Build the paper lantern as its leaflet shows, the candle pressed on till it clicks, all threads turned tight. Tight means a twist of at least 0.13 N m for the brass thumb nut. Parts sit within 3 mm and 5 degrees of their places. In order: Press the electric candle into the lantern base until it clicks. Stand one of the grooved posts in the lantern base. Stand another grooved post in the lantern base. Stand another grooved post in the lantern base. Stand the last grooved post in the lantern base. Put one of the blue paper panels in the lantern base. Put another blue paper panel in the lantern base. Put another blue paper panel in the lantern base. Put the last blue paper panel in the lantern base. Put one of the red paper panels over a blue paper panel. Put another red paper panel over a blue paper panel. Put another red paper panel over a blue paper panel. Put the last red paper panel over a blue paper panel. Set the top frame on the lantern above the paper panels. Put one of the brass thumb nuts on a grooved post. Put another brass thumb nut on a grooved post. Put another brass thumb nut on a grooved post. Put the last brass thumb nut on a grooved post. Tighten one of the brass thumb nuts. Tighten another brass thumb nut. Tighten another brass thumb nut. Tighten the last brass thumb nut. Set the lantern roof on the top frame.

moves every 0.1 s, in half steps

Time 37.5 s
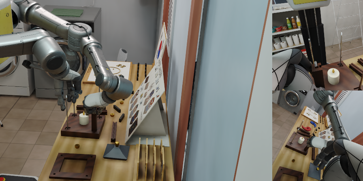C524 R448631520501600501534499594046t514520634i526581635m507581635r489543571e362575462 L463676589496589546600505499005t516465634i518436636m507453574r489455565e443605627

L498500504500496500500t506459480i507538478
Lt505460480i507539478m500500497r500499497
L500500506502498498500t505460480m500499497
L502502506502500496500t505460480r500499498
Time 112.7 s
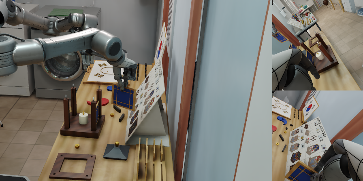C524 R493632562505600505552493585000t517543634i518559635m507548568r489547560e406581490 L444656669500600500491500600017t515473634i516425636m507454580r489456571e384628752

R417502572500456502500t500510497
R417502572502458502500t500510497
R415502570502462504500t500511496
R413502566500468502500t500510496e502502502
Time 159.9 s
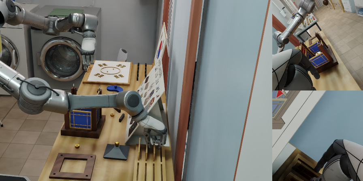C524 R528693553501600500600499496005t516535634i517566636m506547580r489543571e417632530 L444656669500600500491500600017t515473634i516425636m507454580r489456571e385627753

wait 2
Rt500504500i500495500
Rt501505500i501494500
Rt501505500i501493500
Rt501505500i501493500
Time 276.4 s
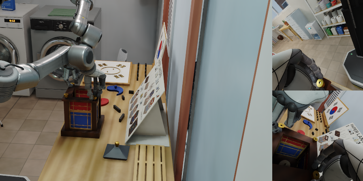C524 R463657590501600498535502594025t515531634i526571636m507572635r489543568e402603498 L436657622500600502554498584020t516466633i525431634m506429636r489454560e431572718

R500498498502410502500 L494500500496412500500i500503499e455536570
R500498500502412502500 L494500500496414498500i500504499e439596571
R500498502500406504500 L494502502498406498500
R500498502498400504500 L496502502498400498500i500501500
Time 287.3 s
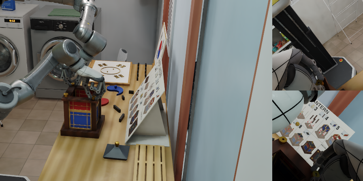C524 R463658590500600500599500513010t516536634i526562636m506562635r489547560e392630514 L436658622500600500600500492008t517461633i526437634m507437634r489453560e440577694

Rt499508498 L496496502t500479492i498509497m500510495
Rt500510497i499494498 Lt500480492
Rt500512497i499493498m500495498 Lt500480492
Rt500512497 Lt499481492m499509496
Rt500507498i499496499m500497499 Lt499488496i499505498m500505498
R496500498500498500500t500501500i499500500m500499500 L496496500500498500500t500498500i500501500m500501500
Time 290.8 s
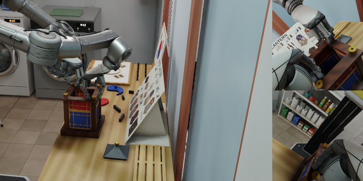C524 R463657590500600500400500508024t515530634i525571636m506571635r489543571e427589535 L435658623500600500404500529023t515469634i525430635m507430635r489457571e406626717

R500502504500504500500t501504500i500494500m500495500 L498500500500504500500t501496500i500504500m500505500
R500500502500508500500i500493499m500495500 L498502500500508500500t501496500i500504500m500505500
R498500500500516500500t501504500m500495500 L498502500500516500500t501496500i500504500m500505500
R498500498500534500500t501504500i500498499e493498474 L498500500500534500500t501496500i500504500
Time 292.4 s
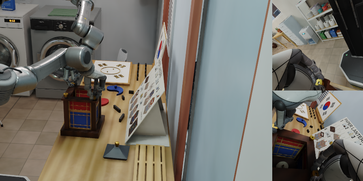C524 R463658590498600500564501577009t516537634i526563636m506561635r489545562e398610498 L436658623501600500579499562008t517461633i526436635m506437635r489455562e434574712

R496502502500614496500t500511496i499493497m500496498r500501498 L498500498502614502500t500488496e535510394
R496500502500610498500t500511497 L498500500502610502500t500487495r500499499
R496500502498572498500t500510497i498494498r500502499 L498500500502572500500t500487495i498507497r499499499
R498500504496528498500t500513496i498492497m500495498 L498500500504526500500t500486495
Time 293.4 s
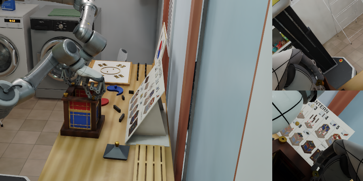C524 R463658590500600500599500512009t516537634i526563635m506561635r489547560e394628512 L436658622500600501600500492009t517462633i526436635m507437635r488454560e440576693

Rt500515495 Lt499489496
Rt500515495m500495498 Lt499489496
Rt500515495 Lt499489496
Rt500515495 Lt499488496
R498500502500498498500t500508498i499495499m500497499 Lt499493498i499504499m500503499
R496498504502496498500t500501500i500499500m500499500 L498498502498498500500t500499500i500501500m500501500
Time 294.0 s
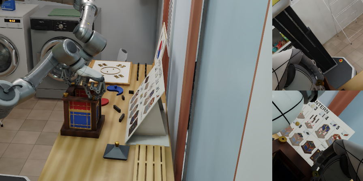C524 R463658590500600499599500513009t516537634i526563635m507561635r489547560e394628512 L436658623500600501600500492009t517462633i526436635m507437635r488454560e440576693

R496498504502492500500t500499500i500501500m500501500 L498498502498494500500t500501500i500499500m500499500
R496500504500488500500 L498498502500488500500
R496498502500474500500t500499499i500501499m500501499 L496498502500474500500t500501499i500499499m500499499
R498496500500454500500t500499500i500501500 L496496502500454500500t500501500e492492538
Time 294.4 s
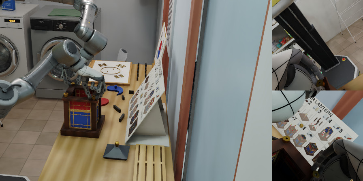C524 R462657591500600500597500524013t516535634i526564635m507564635r489547560e394626509 L436657623500600500600500504013t516464633i526434635m507435635r488454560e439576697

R498496502500432500500t499496500i500505500m500504499 L498496504500432500500t499504500i500496500m500496500
R496498500500408502500t499495500i500506500m500507499r500498505 L498498504500408498500t499504500m500496500
R498500498500392502500m500507500r500497507 L498500504498392498500t500502500e467484594
R500500496502390502500t500499500m500504501r500497507e545396470 L498502504498390500500t500501500m500498500r500501504
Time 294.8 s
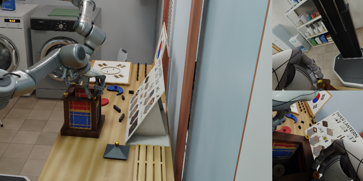C524 R462657591500600498570501572022t515531634i526569635m507569634r489545563e399609498 L436657623501600501583499555021t516467633i526430635m507431635r488454560e434573713

R502498496504396502500m500500501r500499506 L498502502498394500500t500501500r501503507
R502498498502408502500 L496502500496406498500t500501501r501503507e459510572
R500498498502414502500r500500503 L492500500496414498500t500501501m500499500r500501506e446566575
R498498500500410502500 L490500500496412498500r500500504e433610567
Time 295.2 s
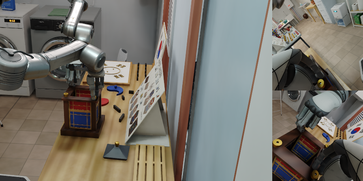C524 R463657590501600500493500600024t515531634i526571635m507571635r489544570e409595502 L436657623499600502514498599023t515469634i526430635m507430635r489457568e425577728

R498498502500404502500 L494502500498404498500t500501500r500500503e430632545
R500500502500396502500 L496502500498394498500r500500502
R500500502498390502500 L498502498498390496500
R498502502496386502500 L498504498500386496500
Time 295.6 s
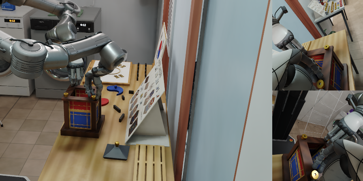C524 R463657591502600501425500566024t515531634i526571635m507570635r489543571e420592519 L435657623498600500441499581024t515469634i526430635m507429635r489457571e411605732

R498504502496386502500 L498506498500386496500
R498506500496408502500e534476586 L498506498502408496500e486592419
R498502500496452502500 L496504498502452496500
R498500498
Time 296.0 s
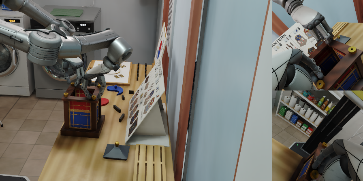C524 R463657591500600501400500509024t515531634i526571635m507570635r489543571e427589536 L436657623499600499404500529024t515470634i526430635m507429635r489457571e407624718

hold
hold
hold
hold
R496502496 L498502498
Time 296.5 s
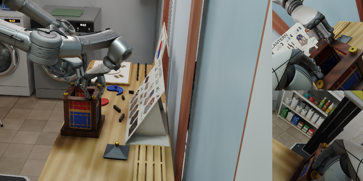C524 R463657591500600500400500508024t515531634i526571635m507570635r489543571e427589537 L436657623500600500404500529024t515470634i526430635m507429635r489457571e407625718

hold
R498502498
hold
hold
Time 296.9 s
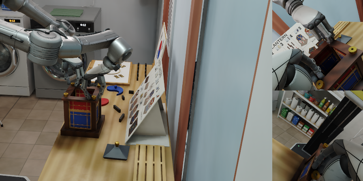C524 R463658591500600500400500508024t515531634i526571635m507570635r489543571e427589536 L436657623500600500404500529024t515470634i526430635m507429635r489457571e407625718

R498500500500502498500m500499500 L498502500t500499500i500501500m500501500
R500500502500504498500t501504500i499497500m500495500 L498502500500504500500t501495500i500505500m500504500
R500502502500508500500 L498502500500508500500
R498502500500516500500i500496500m500495500 L498500500500516500500t501496500i500505500m500505500
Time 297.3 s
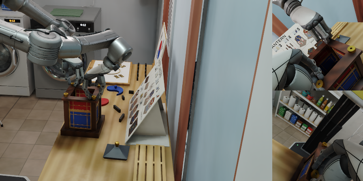C524 R463658591500600500401500513017t516534634i525568635m507566635r489543571e427589536 L436658623500600500406500533016t516466634i526434635m507433635r489457571e407624719

R498500498500534500500t500503500i500496500m500496500 L498500500500536500500t500501500i500504500m500505500
R498500498502556500500e486504455 L500502500500556500500t500499500i499501500m500499500
R496502498502584500500t500503501i500496501m500500499 L500502500500584500500t501486496i498506498m500504498r500500499
R496502496500606498500t500505498i499498499m500496498 L498502500500606502500t503474490i497512495m499509495r500500497e533380560
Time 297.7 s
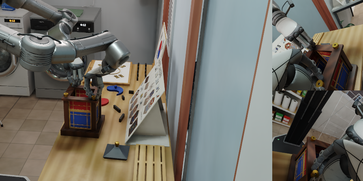C524 R463658591500600499414501551013t516535634i526565636m507564635r489543571e424590526 L436658623500600501427500569013t516465634i525436635m507435635r489457571e409613728

R498502496502614498500t502519493i498491497m500490496r500500497 L498502502498612502500t503469487i498515494m499513494
R498502496504612500500t503530487i497486494m499485493e441512401 L500500502498612502500t503472488r500500497
R498500498504602500500t503526489i498487495m499487494r500500497 L502500500498602502500t502472488i498514494m500511495r500500497
R496502498504592498500t502525490i498486495m499487494r500500497 L504500500498590502500t502473489i497513495r500500497
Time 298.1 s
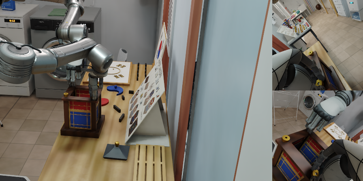C524 R463658590499600498480502598008t517539633i525564635m506562634r489544568e413592505 L435658623501600501502499600008t517462633i526438634m506438633r489456567e422582730

R496502498502586496500t502523490i498487495m500488495r500500497e449524446 L504500502500584502500t502475490i497511496m500509496r500499497e555414437
R496500502502586498500t502522491i498489496m500489495r500500497e438574469 L504500500500584502500t501478491m500509496r500499497e535484442
R496500502504588498500t501519493i497490497m500490496r500501497e433602487 L502500498500588502500t501481493i498510497m500508497r500499497
R496502502502596498500t501518494i498492497r500501497 L500500498500598502500t500483494i498509497m500507497r500499497
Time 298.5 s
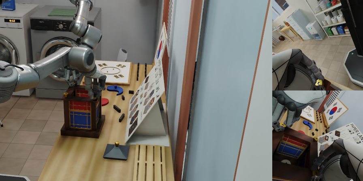C524 R463658590499600500552501585009t517538633i526564635m507562635r489544564e400605498 L436658623501600500569500573008t517461633i526437635m507437634r489455563e431574718

R496502502500606498500t501516494m499491496r500501497 L498500496502608502500t500484495
R496502502500614496500t501515495i498492497m499492496 L498500496502614500500t500486495m500507497r500499498
R498500502500614496500t500514495i498493498m500493497r500501498 L498500496502614500500t500486495i498508497m500506497r500499499e531504394
R498500502500582498500t500515495 L498500498502580500500t499488496i499507498m500505498r500499499
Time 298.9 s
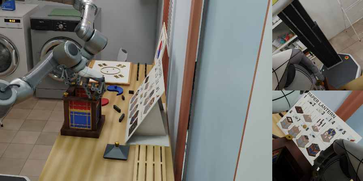C524 R463658590499600501598500520009t516538634i525564635m506562635r489545561e393625508 L436658623500600499600500500009t516462634i525437635m507437634r489454560e439577698

R498500502498534498500t501516495m500493497r500501499 L498500498502534500500t500486495i499508497
Rt500515495i499493497r500501499 Lt500486495m499506497
Rt500511497i499495498m500494498 Lt499491497i498506498m500504498
R498500500t500509497i499496498m500496498 L498500498502500500500t499490497m500504498
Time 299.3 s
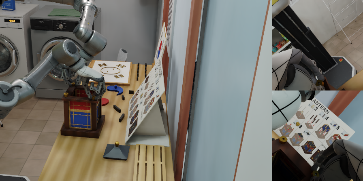C524 R463658590500600500599500513010t516537634i526564635m507562635r489546560e393628512 L436658623500600500600500492009t516462634i526437635m507437634r489454560e440577694

Rt500509497 Lt499489497
Rt500510497m500495498 Lt499486495i498508497m500506497
Rt500511497 L498500500t500484494i498509496m499507496
Rt500513496i499494498m500493497 Lt500483494i498510496m499508496
Rt500513496 Lt499483493
R498500502t500513496 Lt500480492i498511496m500509496
Rt500512496 Lt500479492i498512496
Rt500508497i499497499m500496498 Lt500487495i499508497m500506497
R496498502500498500500t500502500i500499500m500499500 L498498498500498500500t500497499i499502499m500501499
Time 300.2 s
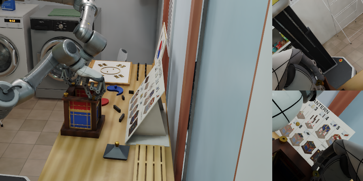C524 R463658590500600500599500513010t516537634i526564635m507562635r489546560e393628513 L436658623500600500600500492009t517462633i526437635m506437634r489454560e440577694

R496498502500494500500t500499500i500501500m500501500 L498498498500494500500t500501500i499499500m500499500
R496498502500488500500 L498498500500488500500i499499500
R496498502500478500500t500499500i500501500m500501500 L498498500498478500500t500501500m500499500
R496498500500460500500t500499500i500501500 L498496500500458500500t500501500i500500499
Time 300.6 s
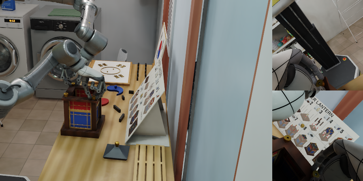C524 R462657591500600499596500527014t516536634i526565635m507565636r489546560e393627510 L436657623500600500600500506013t516464634i526434635m506435634r489454560e439577696

R498496500500438500500t499497500i500504500m500503499 L498494500500436498500t499503500i500497500m500496500e487492555
R498498500502412500500t499496500i500505500m500506499r500498504 L496498502500412498500t499503500i500497499m500497500
R498500500502394502500m500507499r500499506 L498500504498394500500m500499500e468486592
R498500498502390502500t500498500m500504500r500499507e544396464 L498502504498390500500t500502500i500498500m500499500r500501504
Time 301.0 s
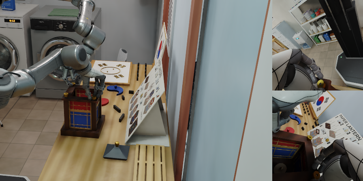C524 R462657591500600498556501583023t515532634i526570635m507572635r489545565e397611499 L437657623500600502572499569019t516467634i526431634m506432634r489454560e434575712

R502498496502394502500t500499500m500501500r500499506 L498502504498394498500m500498501r500503507
R502498496502404502500t500499500m500499500r500499505 L496502502496402498500t500502501i500499501r500503507e460504574
R502496498502410502500 L494500502496410500500r500501506e446560575
R500498500500408502500r500499502e551482558 L492500502496410500500r500500504
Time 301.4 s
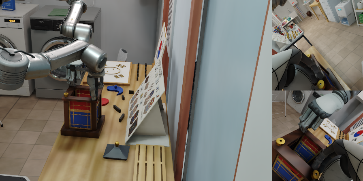C524 R463657590501600499487501599024t515531634i526571635m507571635r489544570e408596501 L436657623499600502508498600023t515469634i526430636m506430635r489457569e425577727

R498498502500402502500 L494502502498402496500r500500503
R498500502500396502500 L494504500498396496500
R500500502498390502500 L498502498498390496500r500500501
R498500502496388502500 L498504498500388496500
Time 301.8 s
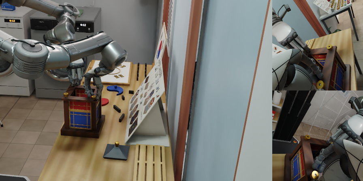C524 R463657591502600501420500559024t515531634i526571635m507571635r489543571e420594519 L436657623498600500434499575023t515469635i526430636m506430635r489457571e411605732

R498504502496386502500e549478610 L498506498502386496500
R498506500496404502500e538468588 L498506498502402496500
R498502498496448502500 L496504498502448496500
R498500498 L496504498502484498500
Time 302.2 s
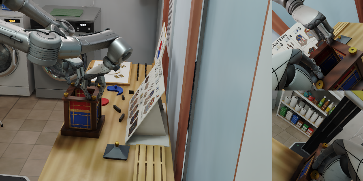C524 R463657591500600502400500509024t515531634i526571635m507571635r489543571e427589535 L436657623500600499404500530023t515469635i526430636m506430635r489457571e407625718

hold
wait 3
R498502498 L498500500
hold
hold
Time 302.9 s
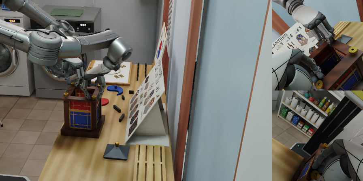C524 R463658591500600500400500508024t515531634i526571635m507571635r489543571e427589536 L436657623500600499404500528023t515469635i526430636m506430635r489457571e407625717

R498500500500502498500 L498502500502502500500t500498500i500502500
R500500500500504498500t501504500i500497500m500496500 L498502500502506500500t501494500i500505500m501504501
R500500498500508500500i500496500 L498502500500510500500t501494500i500506500
R498502498500516500500m500496500 L498502500500516500500t501494500i500506500m500505500
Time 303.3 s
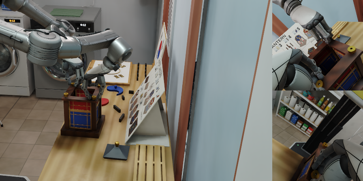C524 R463658591500600500401500512019t516534634i526568635m507568635r489543571e427589535 L436658623500600500405500532016t516466635i526434636m507433636r489457571e407624718

R498502500500534500500t501503500i500496500m500496500 L498500500500534500500t500496499i499502499m500502499
R498502500500556500500t500503500i500496500m500496500 L498502500500556500500t501489496i499504498m499504497r500500498
R498502498500584500500t500503500i500496500m500496500e472508427 L500502500500584500500t502484494i498506497m500506497r500500497e517412567
R498500496502604498500t500506498i499498499m500498499 L500502500498606500500t502482493i499508497m500506497r500500497
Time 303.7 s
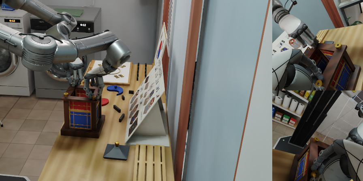C524 R463658591500600499410501543013t516536634i526565635m507565635r489543571e424591526 L435658623500600501421499561011t516463634i525436635m506436634r489456570e409613728

R496502496502614498500t502520493i498491497m499492496r500501498 L502500502498614502500t502476490i498510496m500509496r500500497
R498502496504614500500t503531486i497486494m499486493r500500497e441510399 L502500500498612502500t503472488i498512495m499511495r500500497
R498500496504602500500t503528488m499488494r500500497 L502498500496602502500t502472488i498513495m499512494r500500497
R496500498504590498500t502526489i497486495m500488495r500500497 L504500500498590502500t502472488r500499497
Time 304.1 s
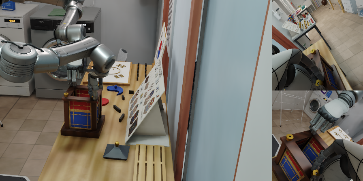C524 R463658590499600498480502598008t517539633i526564635m506563634r489543568e413592505 L436658623501600501502499600008t517461633i526438634m506437634r489456566e422583730

R496500500504586498500t502524490r500500497e447530446 L504500500500584502500t502473489i498512496m500511495r500499497e555412433
R494500502504588498500t502523491i497487496m500490496r500500497e434582469 L504500498500586502500t501477491i497510496m500509496r500499497
R496500502502592498500t501521492i498489496r500500497e431606489 L500498496500592502500t501479491r500499497
R496502502500600496500t501518493i498491496m500492496r500501497 L500498496500600502500t501480492i497510496m500508496
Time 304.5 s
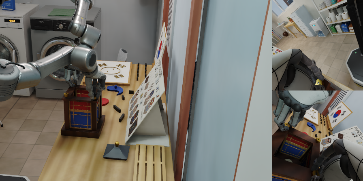C524 R463658590499600500546501589008t517539633i526564635m506563635r489543565e400606498 L436658623501600500563499578008t517461633i526437634m506437634r489455562e432572717

R496502502500608496500t500516495i498492497m500493497r500501497 L498500496500608502500t500481493i498510497m500508497r500499499
R496500502500614496500t500515495m500494497 L498500496502614502500t500481493r500499499e535514394
R496500502500614498500t500514495i498493498r500501498 L498498496502614500500t500482493
R498500502500578496500t500514495 L496500496502578500500t500483494i498509497m500507497
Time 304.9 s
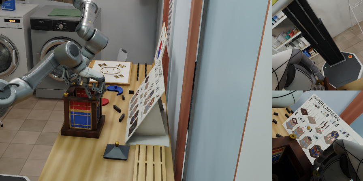C524 R463658590499600501597501526009t517538634i526564635m507563635r489545562e393626509 L437658623500600499600500505008t517461633i525436635m506437634r489454560e439576698

R498500502498530496500t500514495r500501499 L496500498504530500500t499485495i498508497m501506497
Rt500516494i498492497r500502499 Lt499485495
Rt500517494 Lt499485494
Rt500517494i498491497m499492497 Lt499484494
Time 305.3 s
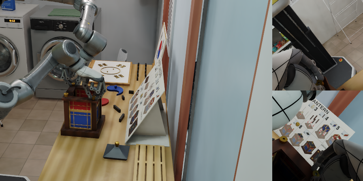C524 R463658590501600500599499513009t517538634i526564635m507563635r489547560e392629513 L436658623500600500600500492009t517461634i525436635m507436634r489454560e440576693

Rt500518494 Lt499483494i499509497
Rt500518494 Lt499482493i499510496m499507496
Rt500518494 L496498500t499481493m499508496
R498500500500502500500t500517494 Lt499481493
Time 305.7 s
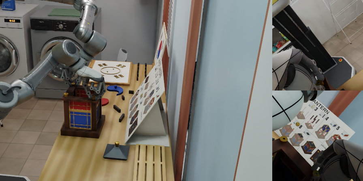C524 R463658590501600500599499513009t516538634i526563635m506563635r489547560e392629513 L436658623500600501600500492008t517461634i526437635m506437634r489454560e440576693

Rt500517494i498492497m500494497 Lt499480492
Rt500516494 Lt499479492i498510496
Rt500516494 Lt499479492
Rt499515495i499493497 Lt499479492
Rt499516494i499492497 Lt499487496i498506498m500505498
Rt499517494 L496498502498498500500t500498500i500501500m500501500
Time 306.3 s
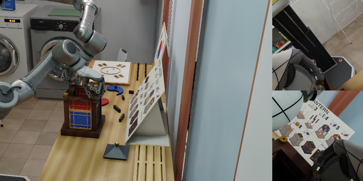C524 R463658590500600500599500513009t516538634i526563635m506563635r489547560e392629513 L436658623500600501600500492008t517461634i526437635m506437634r489454560e440576693

Rt499518494m500493497 L496498502498494500500t500501500i500499500m500499500
Rt499518494 L496498502500488500500
Rt499517494 L496498500500478500500t500500499i500499499m500499499e497494518
Rt499517494 L498496500500458500500t500500499i500498500m500499500
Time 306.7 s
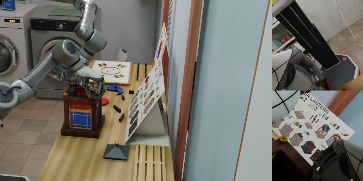C524 R463658590500600500599500513009t517538634i526563635m506563635r489547560e393629513 L436657623501600500600499507013t516465634i526436634m506435634r489454560e439575696

Rt499517494 L498496502500438500500t500502499i500496500m500496500e487490555
Rt499516494 L496498504500422500500i500496500m500497500
R498500500t499516494 L496502502498412500500t500502500
Rt499516495 L498506502498408500500t500502501i500498501m500499501r500502504e470488580
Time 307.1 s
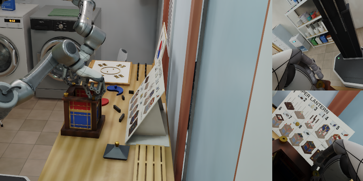C524 R463658590500600500599500513009t517538634i526563635m506563635r489547560e392629513 L436657623500600501578499563019t516467633i526432634m506432634r489454560e435574710

Rt499516495 L498506502498422500500t500502501m501498501r500503507
Rt499516494 L496504500496458500500t500502501i499499501m501498501r500503507
Rt499516494 L496502500i499499500r500501506
Rt498515495m500494497 Lt500501500r500500504
